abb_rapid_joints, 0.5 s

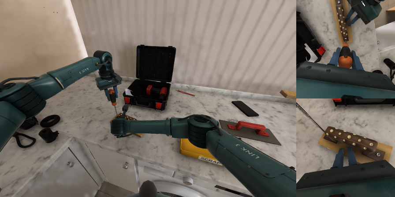R joints 69 -7 -97 70 -151 70 86, 539 135 34, 67 9 -74, 12 -99 -2, 14. L joints 89 24 -80 57 -96 97 -110, 604 196 190, 1 -1 -100, -62 79 -1, 33. Torso joints 492. Base. Head 0 35. Camera 115 -1 527, 82 0 -58, 0 -100 0
T_ROB_R: MoveAbsJ [69.3,-7.2,-96.9,70.4,-151.2,70.5,85.6], vmax, fine, tool0;
T_ROB_R: g_MoveTo 14.4;
T_ROB_L: MoveAbsJ [89.2,24.4,-79.5,57.0,-96.3,97.3,-109.7], vmax, fine, tool0;
T_ROB_L: g_MoveTo 32.5;
Set_torso [492.4];
Set_base [0.0,0.0,0.0];
Set_head [0.0,35.5];

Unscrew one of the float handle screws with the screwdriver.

T_ROB_R: MoveAbsJ [68.8,-7.3,-97.0,69.5,-150.6,69.7,85.3], vmax, fine, tool0;
T_ROB_L: MoveAbsJ [87.1,23.7,-75.7,56.6,-99.6,99.3,-41.2], vmax, fine, tool0;
T_ROB_L: g_MoveTo 0.0;
Set_base [-0.1,0.1,0.0];
Set_head [0.1,35.4];
